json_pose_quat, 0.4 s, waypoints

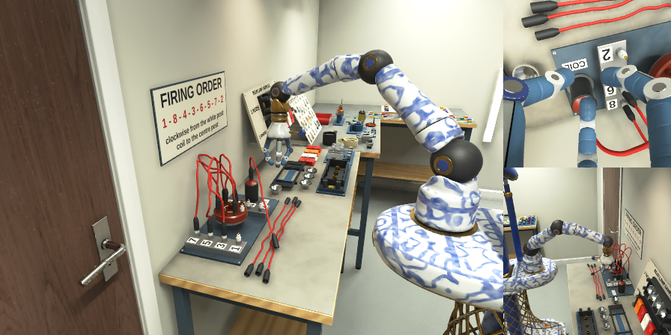R 574 -198 189, 0 15 -99, 66 74 11, 30, tips 0 -23 146, 20 12 147, -19 12 147. Base. Camera 271 894 623, 32 -87 -37, -94 -34 -3
{"arm": {"position": [0.574, -0.198, 0.189], "rotation": [0.029, -0.350, -0.934, -0.071], "gripper": 0.030, "thumb": [0.000, -0.023, 0.146], "index": [0.020, 0.012, 0.147], "middle": [-0.019, 0.012, 0.147]}, "base": [0.000, 0.000, 0.000]}

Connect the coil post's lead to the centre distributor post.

{"arm": {"position": [0.537, -0.140, 0.174], "rotation": [0.083, -0.549, -0.829, -0.065], "index": [0.021, 0.012, 0.146]}, "base": [0.000, 0.000, -0.001]}
